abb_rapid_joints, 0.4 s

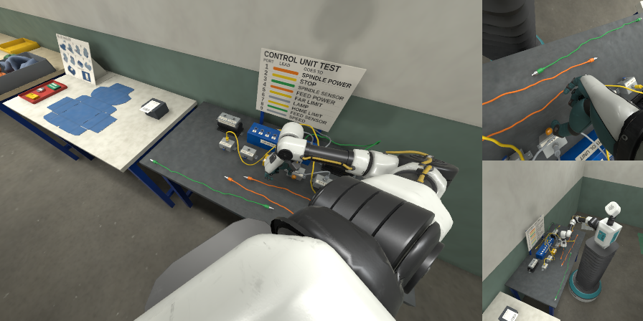R joints -26 67 129 63 -78 -24, 246 -372 121, -29 -39 -87, 42 77 -48, 44, tips 15 7 119, 15 87 120, 7 43 74, -10 40 66, -21 39 60. Torso joints 438. Base. Head -33 55. Camera 51 -45 730, 48 -31 -82, -54 -84 0
MoveAbsJ [-25.7,66.6,129.2,62.9,-77.8,-24.4], vmax, fine, tool0;
g_MoveTo 43.6;
Set_thumb [15.1,6.6,119.2];
Set_index [14.7,87.3,120.3];
Set_middle [6.5,43.1,73.9];
Set_ring [-9.9,40.1,66.0];
Set_little [-21.2,38.7,59.9];
Set_torso [438.2];
Set_base [0.0,0.0,0.0];
Set_head [-33.0,55.0];

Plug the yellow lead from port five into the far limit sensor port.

MoveAbsJ [-23.9,66.7,121.5,81.0,-77.9,-44.1], vmax, fine, tool0;
g_MoveTo 43.2;
Set_thumb [15.0,6.5,119.1];
Set_index [15.5,87.6,120.3];
Set_middle [6.5,43.2,73.4];
Set_ring [-9.9,40.3,65.6];
Set_little [-20.9,38.6,60.0];
Set_base [-0.1,0.1,0.0];
